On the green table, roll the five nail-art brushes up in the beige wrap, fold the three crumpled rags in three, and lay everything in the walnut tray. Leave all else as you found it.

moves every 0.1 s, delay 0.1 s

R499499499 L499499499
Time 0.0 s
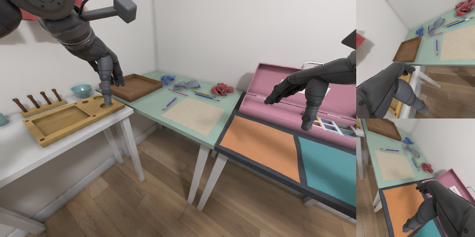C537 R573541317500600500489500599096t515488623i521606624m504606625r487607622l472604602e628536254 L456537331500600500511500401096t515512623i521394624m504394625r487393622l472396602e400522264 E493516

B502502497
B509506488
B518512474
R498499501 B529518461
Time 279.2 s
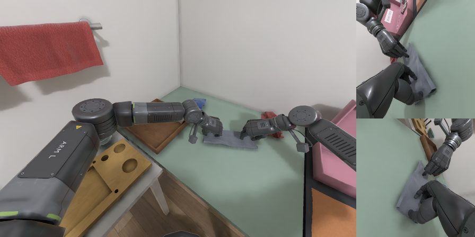C541 R580616343505595531402500517021t514522624i515572626m506543574r490540566l478539560e621576253 L537616350506593537401500517021t515478624i515428625m507456574r490459566l478461559e438556316 E512532

Rt500506500i500493500 L501500499t500495500
R497501500t501508499i500494499 L502500499t500495500i500505500
R497501500i500494499 Lt501495500i500505500
R496501500t501506500i500494500 L501500499t501495500i500505500
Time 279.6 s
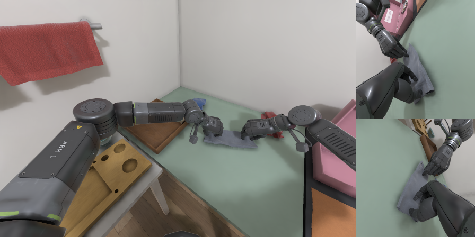C541 R579616343506595531402500517010t514528624i515563625m506543574r490540566l478539560e620577254 L538616350506593537401500517011t514472625i515434626m507456574r490459566l478461559e438556316 E512532

Rt501505500 L501500499t501495500i501506500
R497500499t502505500i501495500 L501500499t501495500i501506500
R497500499t502507500i501494500 L501500499t501495500i501506500
R497501500t502507500i501493500 Lt501494500i501507500
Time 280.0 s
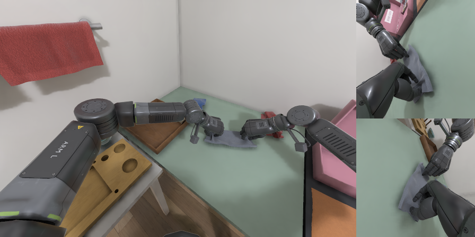C541 R579616343506595531402500517004t513532625i516559626m506543574r490540566l478539560e620577254 L539616350507593537401500517005t514467625i515439626m507456574r490459566l478461559e439556316 E512532

R497501500t502507499i501493499 L501500499t501494499i501508499
R497501500t501508499i501491498 Lt500494499i501509499
R497501499t501508499i501492498 L501501499t500494499i501509498
R497501499t501503499 Li501507499
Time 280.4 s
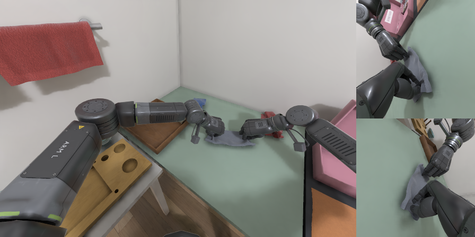C541 R578616344505595531402500517000t513536625i516554626m506543574r490540566l478539560e620577254 L539616350507593537401500517000t514463625i516444627m507456574r490459566l478461559e440556316 E512532

R497501499t502507498i501493498 L500501500t501494500i501503499
R497501500t503512496i502489496m500500498r500500498l501500498 L500501500t501495499i501508498
R497501500t503516495i502486495m500500497r500500497 L501501499t501490497i502513496m500500497r500500498l501500498
R497501500m500500497r500500497l501501497 L501501499t502486495i503517494r500500497
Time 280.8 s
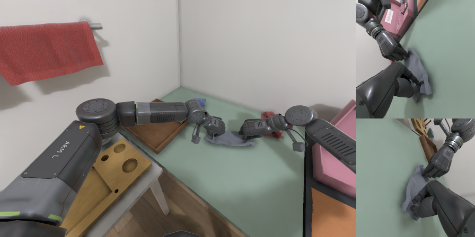C541 R577616344505595531402500517000t513536625i517552626m506543573r490540565l479539558e620577255 L540616350507593537401500517000t514463625i516445626m507456574r490459565l479461559e440556316 E512532

R497501499m500500497r500500497 L501501499m500500497l501500497
R497501499m500500497r500500497l501500498 L501501499m500500497r500500497
R497501499m500500497r500500497l500500498 Lm500500497r500500497l501500498
R497501500m500500497r500500497l500500498 L501501498m500500497l500500498
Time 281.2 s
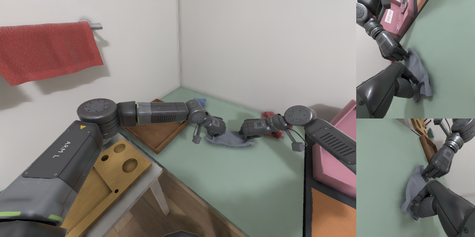C541 R577616344506595531402500517000t513536625i517551625m506543569r490540562l479540556e620577255 L540616350507593537401500517000t515463625i517446626m507456570r490460562l479461556e441556316 E512532

R497501500m500500497r500500497l500500498 Lm500500497r500500497l500500498
Rm500500497r500501497l500501498 Lm500500497l500500498
R498501499m500500497l500501498 L500501499m500500497r500499497l500499498
Rr500501498l500501498 Lm500500497l500499498
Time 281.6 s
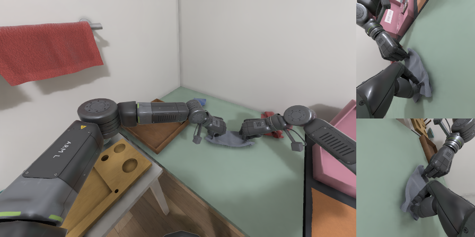C541 R576616344506595531402500517000t513536625i517551625m506543565r490540558l478541553e620577255 L541616350506593537401500517000t515463625i517446626m507456566r490460559l479460553e441556316 E512532

Rm500501498r500501499 Lm500500497
Rr500501499l500501499 Lm500499498r500499499l500499499
Rm500501499 Ll500499499
Rt503519494i502486494r499502499 Lt502483494i503518493r499499499
Rt504526490i504478490r499501500 Lt503475490i504525489m500500501r499499500
R498500499t505530488i505474487 Lt504471487i506529486r499499500
Rr500501500 Lm499500500r500499499
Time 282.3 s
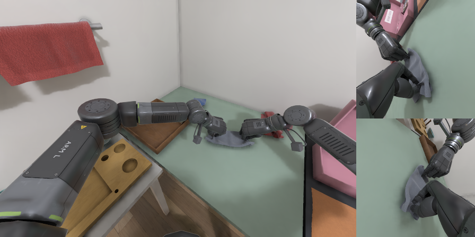C541 R576616344506595531402500517000t513537625i517551626m506544563r490542556l478542551e620577255 L541616350506593537401500517000t514463625i516447626m507455563r490458557l478459551e441556316 E512532

L499500499m500500499
R499499499m500501500 L499499499
R499498499 L499498499
R499495499 L500495499l500499500
R498492499r500500499 L499492499
